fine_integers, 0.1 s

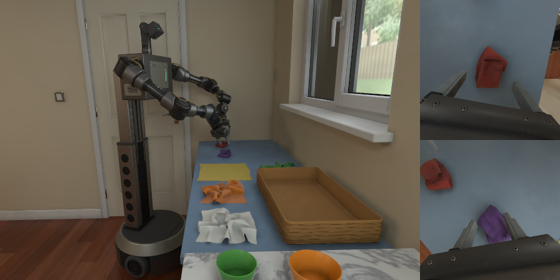R 525 133 888, 22 47 -86, 95 -30 8, 60. L 434 374 889, 1 -10 -99, -99 -11 0, 100. Base. Camera 999 -1504 1299, -33 92 -22, 94 33 -2
52493,13282,88834,-22400,-16898,-6932,5959,43406,37379,88885,22818,-20524,1179,10018,0,0,0

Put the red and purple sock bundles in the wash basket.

52453,13724,88807,-23910,-15499,-7604,5959,43402,37376,88888,22829,-20530,1168,10018,-3,0,3
